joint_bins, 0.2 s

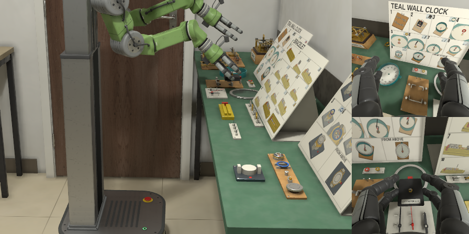R joints -41 -24 36 87 -12 -76 157, 502 5 94, 74 -1 -67, 0 -100 0, 46, tips 18 -31 147, 18 31 147, -18 33 147, -18 -33 147. L joints -10 -46 53 108 1 -75 133, 505 202 229, 80 17 -58, 21 -98 0, 126, tips 18 74 147, 18 -74 147, -18 -74 147, -18 74 147. Torso joints 792. Base. Camera 255 -1981 587, 1 94 -33, 100 0 2

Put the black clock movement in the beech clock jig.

128 128 128 128 128 128 128 93 128 128 128 128 128 128 128 128 128 128 128 128 129 128 128 128 129 128 127 255 128 128 128 128 128 128 128 128 128 128 128 128 128 128 131 128
